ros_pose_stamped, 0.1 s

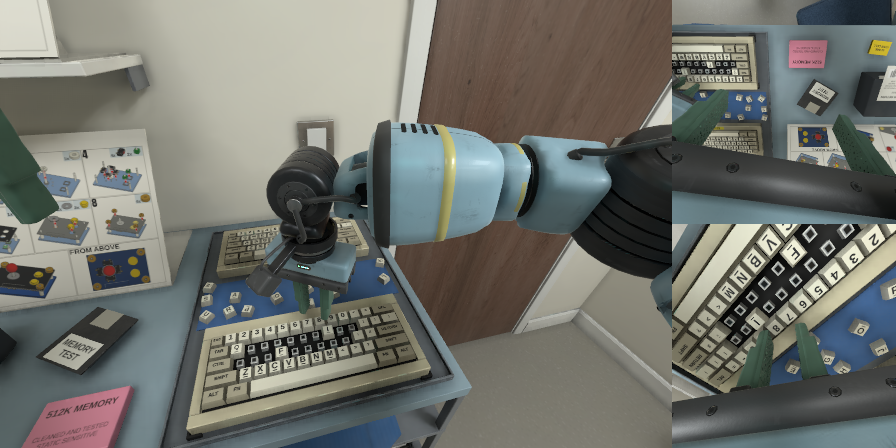R 464 32 62, 0 0 -100, 31 95 0, 25. L 352 262 314, 0 0 -100, 0 100 0, 110. Camera 198 0 402, 82 0 -57, 0 -100 0
right_pose: {position: {x: 0.4643, y: 0.0325, z: 0.0616}, orientation: {x: -0.159, y: -0.987, z: 0.001, w: 0.002}}
right_gripper: {position: 0.0250}
left_pose: {position: {x: 0.3517, y: 0.2621, z: 0.3141}, orientation: {x: -0.001, y: 1.000, z: -0.001, w: 0.001}}
left_gripper: {position: 0.1100}

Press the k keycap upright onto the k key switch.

right_pose: {position: {x: 0.5134, y: -0.0055, z: 0.0556}, orientation: {x: -0.381, y: -0.925, z: 0.000, w: 0.002}}
left_pose: {position: {x: 0.3520, y: 0.2623, z: 0.3137}, orientation: {x: -0.001, y: 1.000, z: -0.001, w: 0.000}}
